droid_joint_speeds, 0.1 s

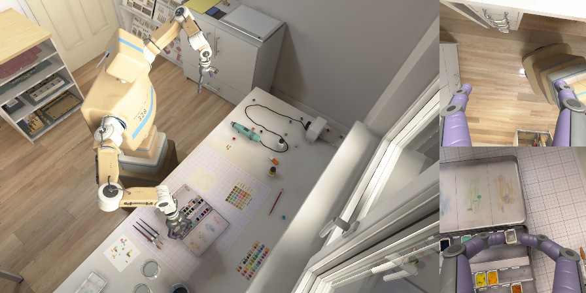R joints 107 73 -123 101 -61 -23 -110, 401 -559 15, 30 -29 -91, -70 -71 0, 19, tips 0 -18 130, 0 18 131. L joints 131 40 -112 112 -83 28 -132, 370 291 192, 0 0 -100, -34 -94 0, 126, tips 0 75 146, 0 -74 147. Torso joints 396. Base. Camera 601 -936 1406, -6 55 -84, 99 14 2

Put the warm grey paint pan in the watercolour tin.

[0.07, 0.03, 0.03, 0.02, -0.10, 0.02, 0.00, 0.85, 0.000, 0.000, 0.000, 0.000, 0.000, 0.000, 0.00, 0.00, 0.00, 0.00, 0.00, 0.00, 0.00, 0.00, 0.000, 0.000, 0.000, 0.000, 0.000, 0.000, 0.000, 0.000, 0.000, 0.00]
